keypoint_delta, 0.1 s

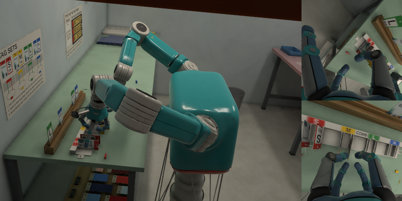R -161 655 1152, -37 92 11, 54 11 83, 24, tips 0 -19 123, 19 0 123, 0 18 123, -18 0 123. L -171 603 887, -19 96 18, -98 -20 5, 22, tips 0 18 111, 96 0 109, 0 -18 111, -92 0 112. Base. Camera 788, 4 46 89, 100 -8 0

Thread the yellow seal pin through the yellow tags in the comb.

R493479518505504493532514478t500499500i500500500m500501500r500500500 L500500500496499500504501500t500501500i499500500m500500500r496500496 B500500500
